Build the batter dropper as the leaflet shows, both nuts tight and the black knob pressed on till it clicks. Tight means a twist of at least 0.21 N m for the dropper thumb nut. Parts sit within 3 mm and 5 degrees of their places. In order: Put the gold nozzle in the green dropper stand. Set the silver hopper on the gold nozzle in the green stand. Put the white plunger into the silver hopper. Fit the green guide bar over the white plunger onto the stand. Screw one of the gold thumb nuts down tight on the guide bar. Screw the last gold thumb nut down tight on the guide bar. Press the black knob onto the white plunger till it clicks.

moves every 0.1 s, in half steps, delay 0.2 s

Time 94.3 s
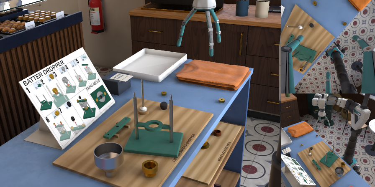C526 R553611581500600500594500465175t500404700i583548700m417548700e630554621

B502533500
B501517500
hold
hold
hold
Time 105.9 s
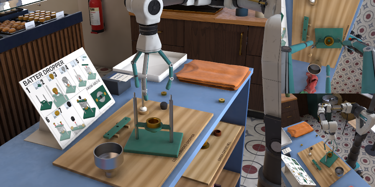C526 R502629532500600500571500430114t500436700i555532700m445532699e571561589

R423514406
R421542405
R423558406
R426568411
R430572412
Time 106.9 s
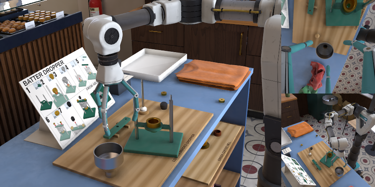C526 R471645497501600500571499430115t500436700i555532700m444532699e540567556

R485554478
R494532490
hold
R501502498
hold
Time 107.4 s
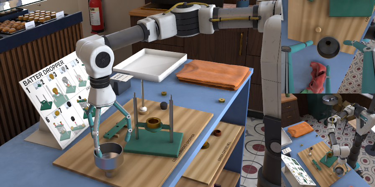C526 R466657490500600500572500430115t500436700i555532700m444532699e536575545

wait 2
R502514499
R502528501
R502544501
R502548501
R502546499
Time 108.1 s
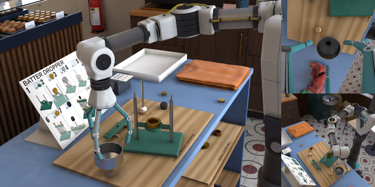C526 R466659490500600500572500430115t500436700i555532700m444532699e536576545

R502540499
R501526498
R501512498
hold
hold
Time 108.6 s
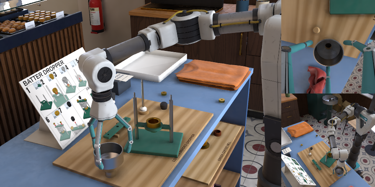C526 R466669491500600500572500430115t500436700i555532700m444532699e536581544

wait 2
Rt500505500i495497500m505497500
Rt500510500i490494500m510494500
Rt500511500i490494500m511494500
Rt500501500i497499500m503498500
Rt500507499i489494499m510494499
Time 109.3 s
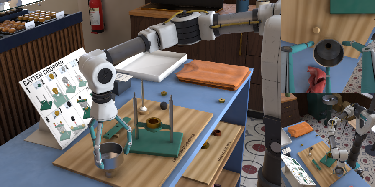C526 R466669491500600500572500430100t500443700i548528699m451528699e536581544

Rt500515498i480488498m519489498
Rt500522497i473484496m527485496
Rt500515498i478488497m522488497
R502488499t500509500i483491499m516492499
R504468499t500506500i487493499m512494499
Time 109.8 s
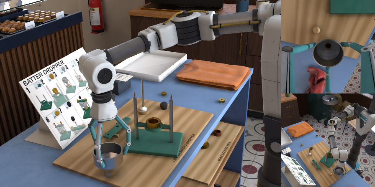C526 R466669491500600500572500430089t500450699i545525699m456525699e536581544

R509436506t500504500i490495499m510495499
R516406517
R527386530t500507500i487494499m512494499
R540382544500498500500t500509500i485493499m515493499
R551388557i484492499
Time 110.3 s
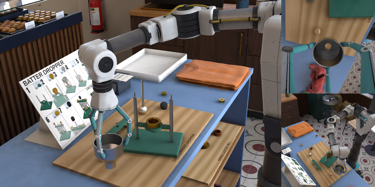C526 R468659492500600500571500430090t500448699i545526699m455525699e537577547

R561400567i484492498
R568410573
R575418579i485493498
R575426584
R579432587
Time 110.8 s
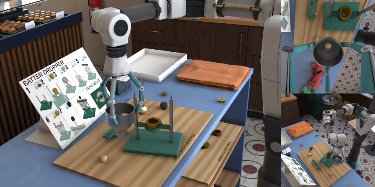C526 R479637506499600500572501431090t500449699i545525699m455525699e545564563

R580440591
R582448591
R577470586t500507500i486494499m514494499
R568498573
R549530552
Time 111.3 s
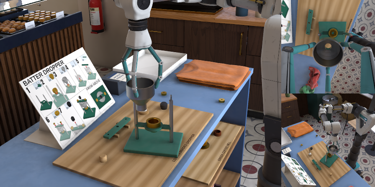C526 R496624525499600500572500431090t500449699i545526699m455525699e562558582

R528562528t500509499i485493498m516493498
R510574509i484492498m517493498
R502568499
R499546496i484493498m516493498
Rt500507500i486494499m514494499
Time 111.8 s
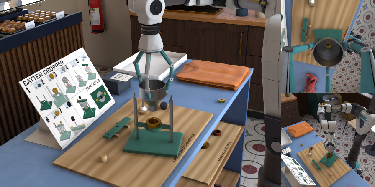C526 R504634534500600500572500431090t500449699i545526699m455525699e573562590

R501508496
Rt500506500i487494499m513495499
Ri486494499m514494499
Rt500508499i485493498m515494498
R501498496t500509499i483493498m517493498
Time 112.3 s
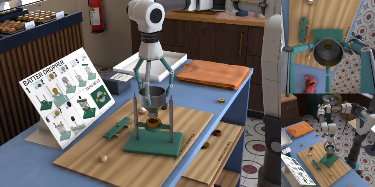C526 R504639534500600500572500431090t500449699i545526700m455525699e573565590

R501508496
R500520494t500508500i485493499m515494499
R499530496t500506500i486494499m514495499
R499534496i487494499m513495499
R501534496
R501532496i485494499m515494499
R501520496t500507499i484493498
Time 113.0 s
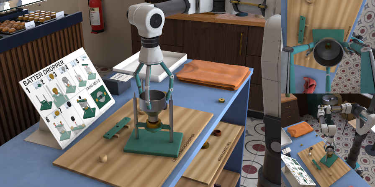C526 R504643534500600500572500431090t500449699i545526700m455526699e573568590

hold
Rm516494498
Ri486494499m515494499
Rt500506500m514495499
hold
R501498498t500503500i493497500m507498500
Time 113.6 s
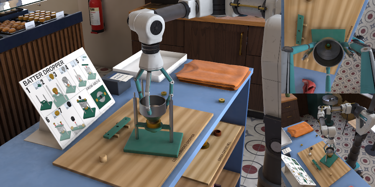C526 R504648534500600500572500431092t500449699i546527700m454526700e573570590

Rt500501500i499500500m500499500
R501496498t500499500i501500500m499500500
R501494496t500498500i501501500m499501500
R501482496t500498500i502501500m499501500
R501464498t500497500i502501500m498502500
R498436506t500492500i507504500m493504500
R497408518t500492500i506503500
R494394540m496502500e522446512
R492398564e531448516
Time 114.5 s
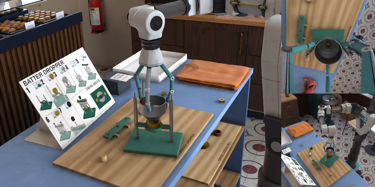C526 R504643534500600500572500431100t500444699i549529700m451529700e573568590

R487420590e535458517
R484448609
R483478622
R482500625
R480516625
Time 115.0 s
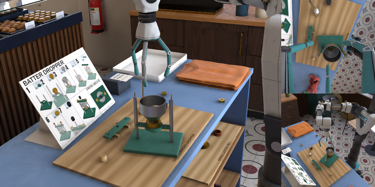C526 R502624549500600500572500431110t500439699i553531700m447531700e579558593

R481528623
R481536623
R483540622
R483548613
R487556598
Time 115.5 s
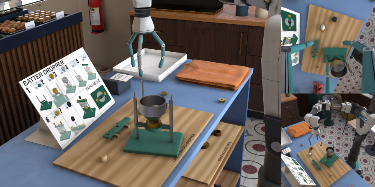C526 R498628576500600499572499431110t500439699i553531700m447531700e585560596

R490558572
R493552544
R497538520
R499520504
hold
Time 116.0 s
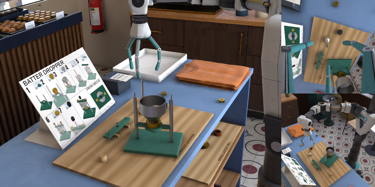C526 R496639596500600499572499431110t500439699i553531700m447531700e585566597

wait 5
R501496496
hold
hold
R498512493t500506501i496497500m505497500
R494528490t500512501i491495500m509495500
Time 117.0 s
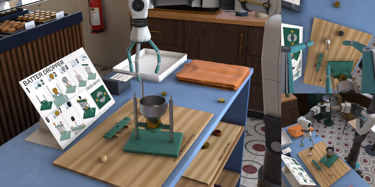C526 R495642597500600500572500431110t500439699i553531700m447531700e585567597

R494544490t500512500i490494500m510494500
R496546493t500511500i490494500m510494500
R499546496t500512500i490494500m510494500
R501540496t500512500i490494500m510494500
R501526496t500512500i489494500m510494500
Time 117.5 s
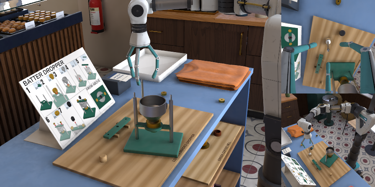C526 R495648596500600500572500431085t500452700i543524700m458524700e584570596

R501512496t500513500i489494500m511494500
Rt500513500i489494500m511494500
Rt500506500i489494500m511494500
Rt500505500i495497500m505497500
Rt500502499i499499499
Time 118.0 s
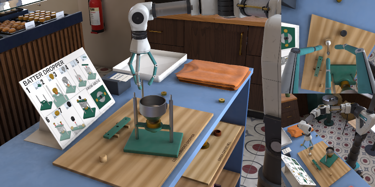C526 R495654596500600500572500431045t500473700i526515700m474515700e584573596

Rt500508498i494497498m506497498
Rt500505500i495497500m505497500
Ri497498501
Rt500503501i498499501m503498501
Rt500505500i496498500m504498500
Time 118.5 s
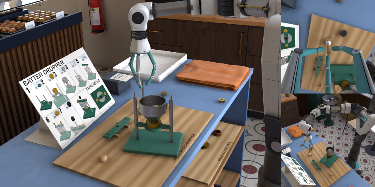C526 R495654596500600500572500431025t500482699i517510699m484510699e584573596

Rt500505500i495497500m505497500
Rt500505500i496497500m504497500
Rt500505500i496497500m504497500
Rt500505500i495497500m505497500
Rt500505500i495498500m505498500
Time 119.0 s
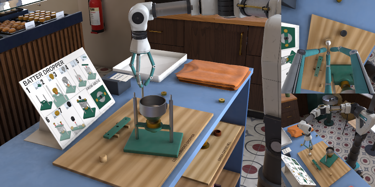C526 R495654596500600500572500431013t500488700i512507700m489506700e584573596

Rt500502499i498499499m502499499
Rt500506497i492495496m508496496
Rt500510495i486492493m514492493
Rt500512495i484490493m516491493
R499486496i484491493
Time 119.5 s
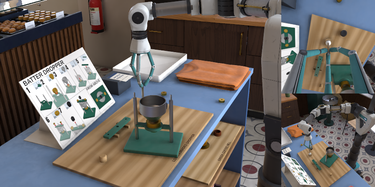C526 R495654596500600500572500431007t500492699i509505700m492505700e584573596

R500466494
R501434490
R503402480
R507382465
R509376449
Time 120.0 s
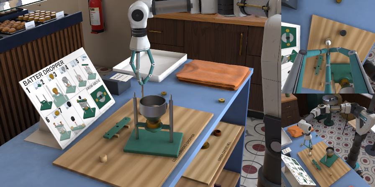C526 R494650596500600500572500431005t500493698i509505699m492504699e584571596

R512382429
R514392413
R518404399
R518416391e494458492
R519420387e488458489
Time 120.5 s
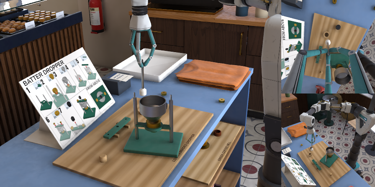C526 R496626585499600500572501431005t500493698i509505699m492504699e585560596

R520422383
R520424383
R520424383
R520434383
R520450383
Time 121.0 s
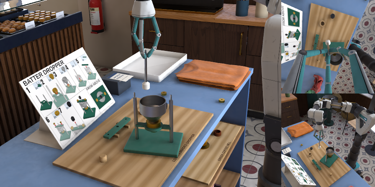C526 R500609562499600500572501431005t500493698i509505699m492504699e582551594

R517484393
R515530409
R511570435
R508596461
R504592478
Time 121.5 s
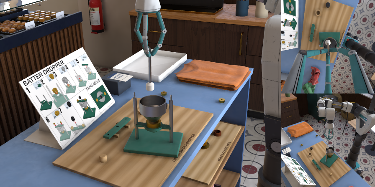C526 R503602539500600500572501431005t500493698i509505699m492504699e575546589

R503576490t500510497m516491493
R502548494
R501526496
hold
hold
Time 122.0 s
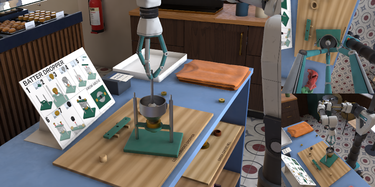C526 R504619534500600500572500431005t500493699i509505699m492504699e573555589

hold
hold
R501512498
R501526498
R501540498
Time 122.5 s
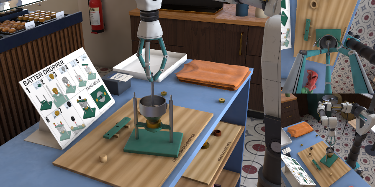C526 R504621534500600500572500431005t500493699i509505699m492504699e573556590

R501546498
R501546496
R501544496
R501528496
R501514496
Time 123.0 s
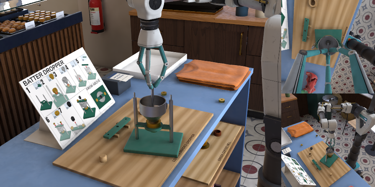C526 R504629534500600500572500431005t500493699i509505699m492504699e573560590

hold
hold
hold
Rt500505498i492495497m508496497
R501494498t500501500i500500501m500500501
Rt500499500i501501500m499500500
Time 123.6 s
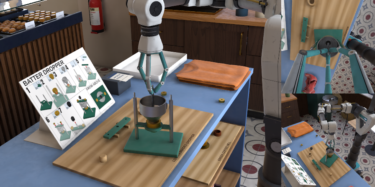C526 R504633534500600500572500431005t500493699i509505699m492504699e573562590

R501488498t500498500i501501500m499501500
R499470496t500498500i501501499m499501499
R497448497t500497499i502501499m498501499
R486420505500498500500t500491500i507504500m493504500e501456496
R476408514500494500500t500486500i512506500m488507500
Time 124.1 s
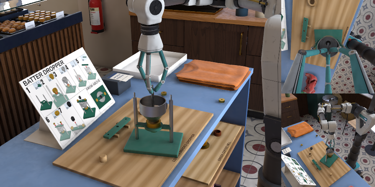C526 R504631534500600500572500431010t500490699i511506700m490506700e573561590

R453430529500490500500t500483500i515508500m485509500
R436472541500486500500t500487500i511506500m488507500
R422524552501484498500
R417562557502482501500
R418590555502482501500
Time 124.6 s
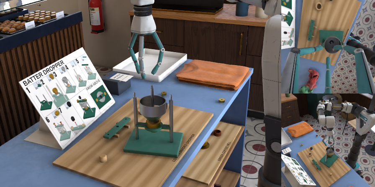C526 R497617539500600499575500434046t500471699i526515699m475515699e571554588

R422604552501484502500
R428610547501486502500
R433614545501486502500
R442620539501488502500
R450624533501488502500
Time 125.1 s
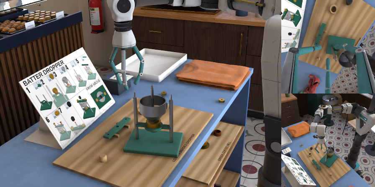C526 R480635551501600499583499444051t500468699i528516699m472516699e563563583

R462626525
R473620518501494502500
R485598509
R494572500
R501540498
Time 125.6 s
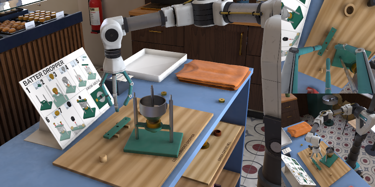C526 R470662559501600499587499450051t500468699i528516699m472516699e557577577

hold
R501502498
hold
hold
hold
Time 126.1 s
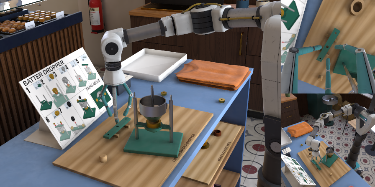C526 R469671559500600500587500451051t500468699i528516699m472516699e556582575

R501514496
R501530496
R503544497
R501546496
R501544496
R501540496
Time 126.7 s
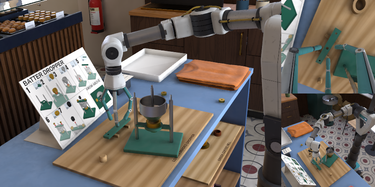C526 R469677559500600500587500451051t500468699i528516699m472516699e556584574

R501528498
hold
hold
hold
hold
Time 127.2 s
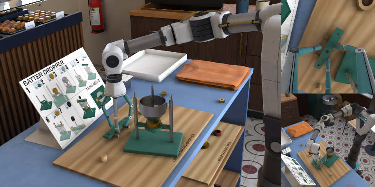C526 R469683559500600500587500451051t500468699i528516699m472516699e555589572

hold
hold
R502498499
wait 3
R501498496
hold
hold
Rt500503502i497499500m503498500
Rt500512497
Rt500512497
